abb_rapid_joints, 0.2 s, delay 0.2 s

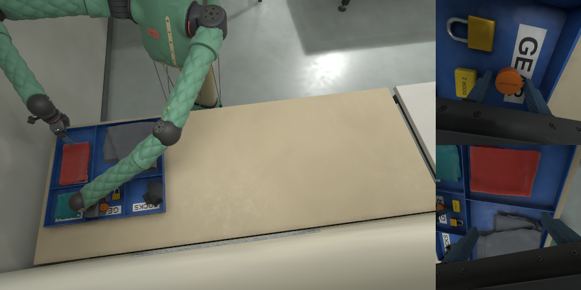R joints 111 53 -117 114 -90 70 -78, 742 -267 246, 15 2 -99, -67 -73 -11, 110. L joints 83 4 -108 45 -82 71 -24, 1002 -42 21, 0 0 -100, 90 43 0, 56. Torso joints 721. Base. Camera 917 597 1237, -34 -15 -93, -35 94 -2
T_ROB_R: MoveAbsJ [110.9,53.0,-117.3,114.2,-90.1,70.1,-77.9], vmax, fine, tool0;
T_ROB_R: g_MoveTo 110.0;
T_ROB_L: MoveAbsJ [82.9,3.8,-108.4,44.7,-81.8,71.4,-23.9], vmax, fine, tool0;
T_ROB_L: g_MoveTo 55.6;
Set_torso [720.8];
Set_base [0.0,0.0,0.0];

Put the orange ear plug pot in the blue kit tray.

T_ROB_R: MoveAbsJ [110.9,53.1,-117.3,114.2,-90.1,70.1,-77.8], vmax, fine, tool0;
T_ROB_L: MoveAbsJ [83.3,4.0,-108.3,45.2,-81.8,71.6,-23.6], vmax, fine, tool0;
